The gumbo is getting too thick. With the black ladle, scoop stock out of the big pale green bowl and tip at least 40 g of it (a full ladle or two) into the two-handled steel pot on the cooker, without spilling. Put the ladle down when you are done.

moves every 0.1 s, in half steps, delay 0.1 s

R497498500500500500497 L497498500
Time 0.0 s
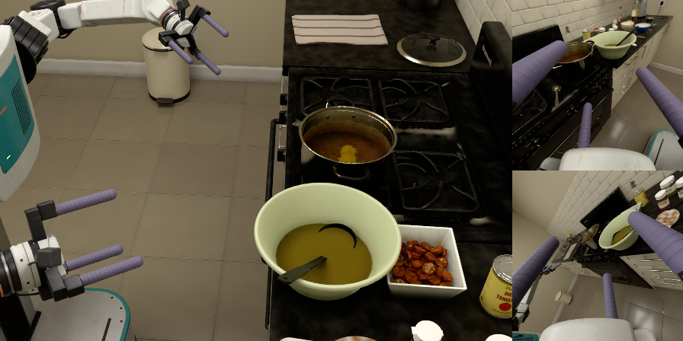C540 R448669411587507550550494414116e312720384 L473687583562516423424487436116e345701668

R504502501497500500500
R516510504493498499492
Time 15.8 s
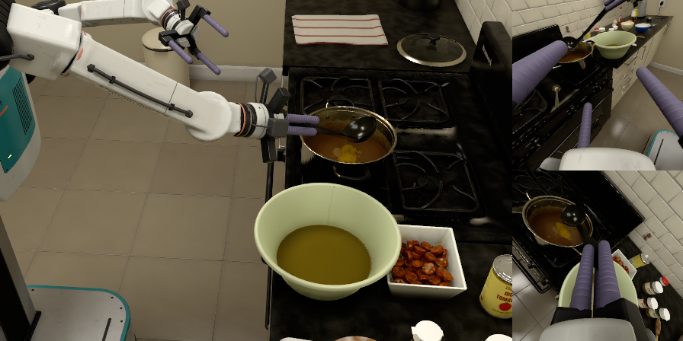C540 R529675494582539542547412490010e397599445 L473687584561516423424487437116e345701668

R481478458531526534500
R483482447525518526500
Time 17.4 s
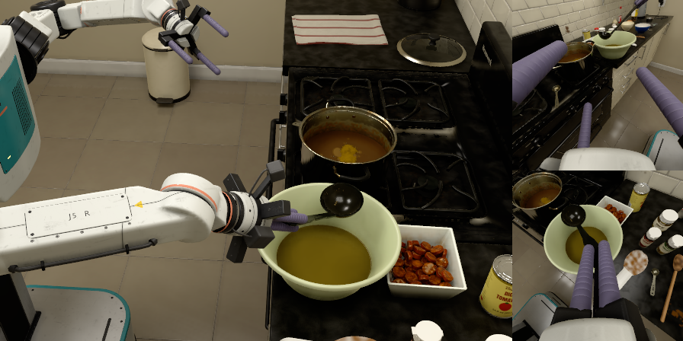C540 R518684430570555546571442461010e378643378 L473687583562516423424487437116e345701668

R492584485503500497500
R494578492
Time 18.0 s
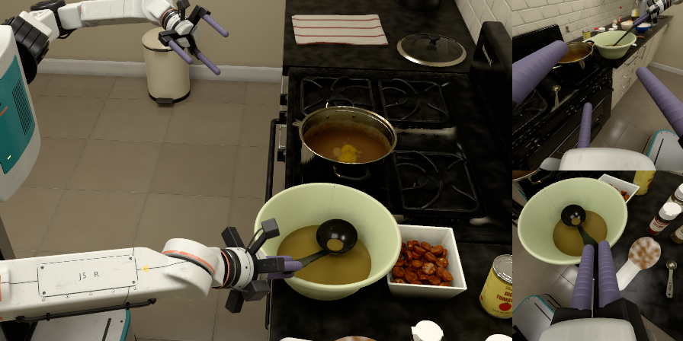C540 R517708428571552548571442459010e378656373 L473687583562516423424487436116e345701668

R497526500503500497500
R497518500
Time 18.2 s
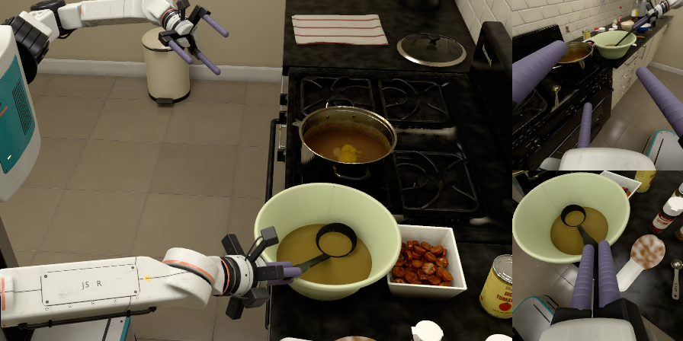C540 R517712428571551549570442459010e378658373 L473687583562516423424487436116e345701668

R497512500
R499504501
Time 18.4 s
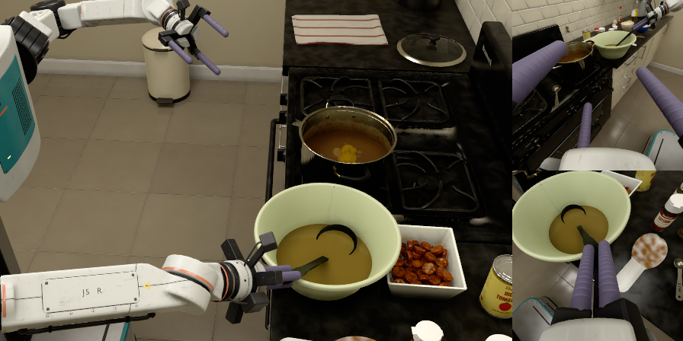C540 R517714428572550549569442458010e378661373 L473687583562516423424487436116e345701668

hold
R497502500
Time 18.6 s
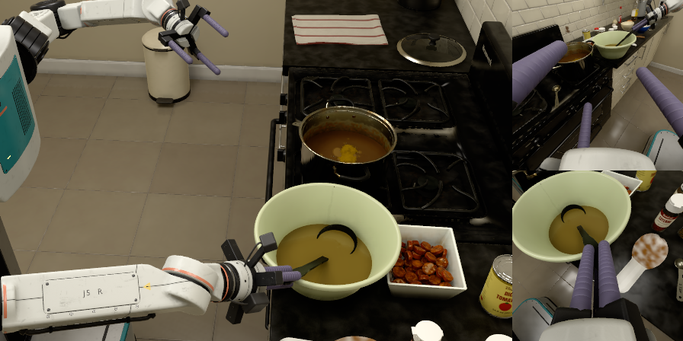C540 R517714428572550549569442458010e378661373 L473687583562516423424487436116e345701668

hold
hold
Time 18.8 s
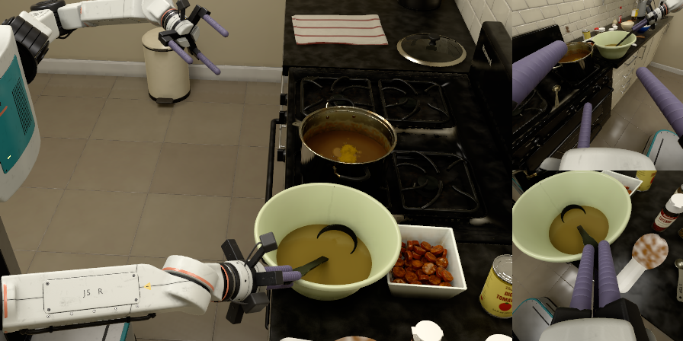C540 R517714428572550549569441458010e378661373 L473687583562516423424487436116e345701668

R497500497499500501527
hold
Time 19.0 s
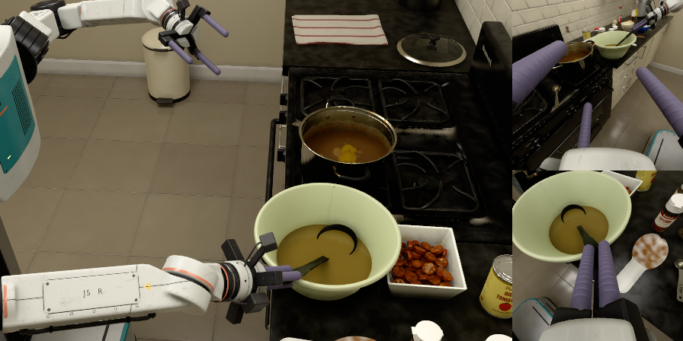C540 R517714428572550549569441458010e378661373 L473687583562516423424487436116e345701668

hold
R497498500
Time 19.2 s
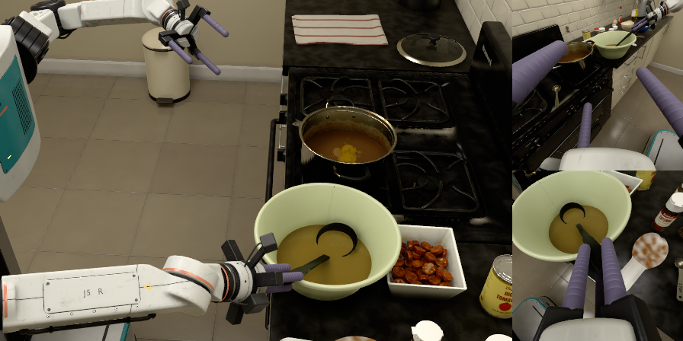C540 R517715428571550549570442458034e378661373 L473687583562516423424487436116e345701668

hold
hold
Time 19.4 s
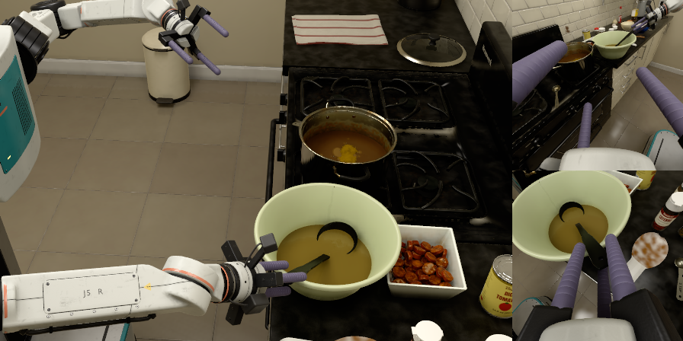C540 R517715428571550549570442458038e378661373 L473687583562516423424487437116e345701668

R496494499500500500507
R487490494
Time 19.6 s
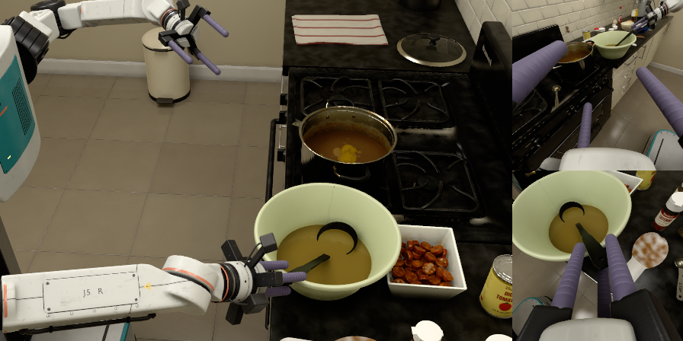C540 R517715428571550549570442458042e378661373 L473687583562516423424487437116e345701668

R475482486501500499516
R460470472e458498486
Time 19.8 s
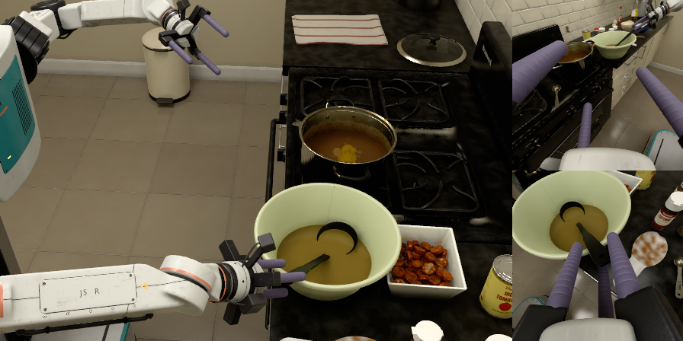C540 R515714427571550549570442458050e377661372 L473687583561516423424487437116e345701668

R449460464500500500516e443502483
R443450462
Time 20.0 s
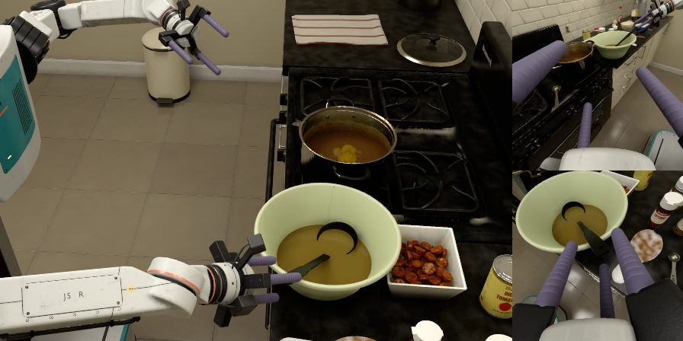C540 R511710423572550549569441458066e372661371 L473687583561516423424487437116e345701668

R440446462500498503513
R444440463
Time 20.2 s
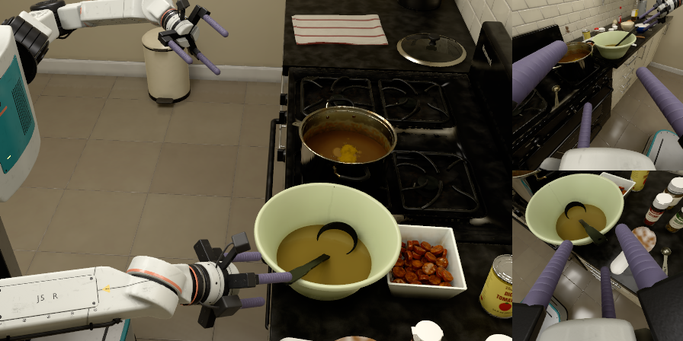C540 R504705419572550549569442458081e364662368 L473687583561516423424487437116e345701668

R452446467500500500505
R464460478
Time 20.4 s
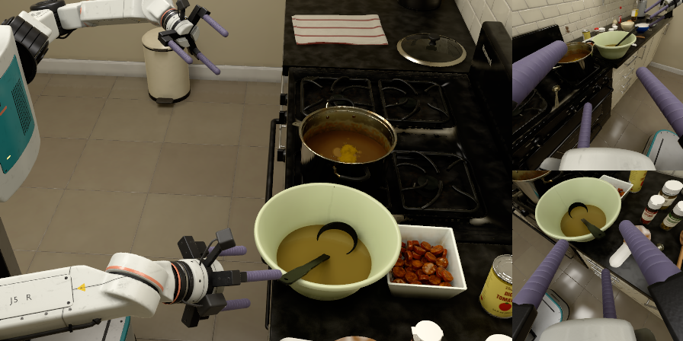C540 R499698415571550549570442458092e358666367 L473687583562516423424487437116e345701668

R477476487
R490488496
